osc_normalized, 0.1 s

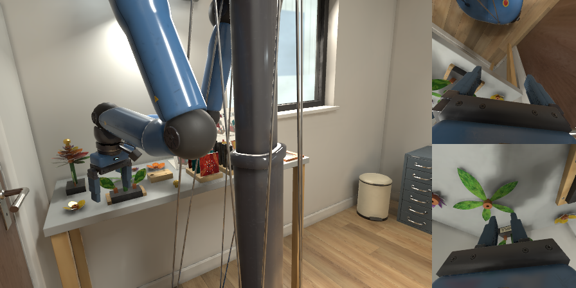R 555 -49 64, 34 36 -87, -72 69 0, 30. L 271 190 112, 18 0 -98, 0 100 0, 94. Base. Camera -355 595 393, 51 -83 -23, -86 -52 -6

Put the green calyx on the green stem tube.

[0.017, -0.022, -0.017, 0.001, -0.011, 0.000, 0.36, 0.000, 0.000, 0.000, 0.000, 0.000, 0.000, -1.00, 0.000, 0.000, 0.000]
